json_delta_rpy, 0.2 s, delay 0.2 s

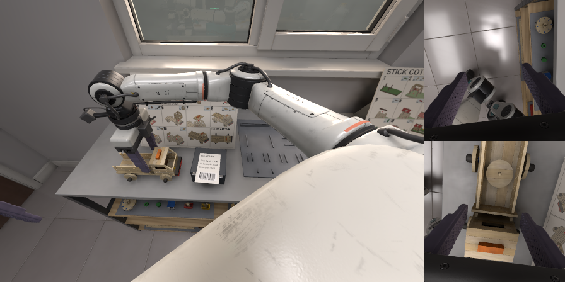R 491 -16 85, 0 0 -100, 82 -57 0, 83. L 380 280 147, -1 1 -100, 82 -57 -1, 86. Base. Head -33 49. Camera 136 -43 497, 55 -36 -75, -55 -84 0

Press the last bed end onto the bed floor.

{"right": {"position": {"x": -9.5, "y": -21.3, "z": 23.2}, "rotation": {"roll": -0.1, "pitch": -0.4, "yaw": -2.6}}}
